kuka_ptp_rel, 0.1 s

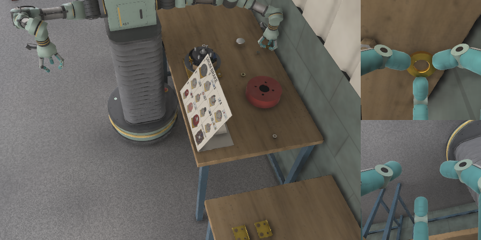R joints 132 75 -109 106 -126 138 29, 379 -449 272, 0 0 -100, -64 77 0, 50, tips 0 -33 147, 29 16 147, -29 17 147. L joints 94 83 -122 34 -92 89 59, 254 810 31, 0 0 -100, -75 66 0, 27, tips 0 22 132, 18 -10 132, -18 -11 132. Torso joints 336. Base. Camera 1788 -127 1518, -59 14 -80, 24 97 0

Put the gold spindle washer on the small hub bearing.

R: GRIP(50.1)
L: PTP_REL {A1 0.34, A2 0.12, A3 0.11, A4 0.06, A5 -0.51, A6 0.30, A7 -0.11}
L: GRIP(12.5)
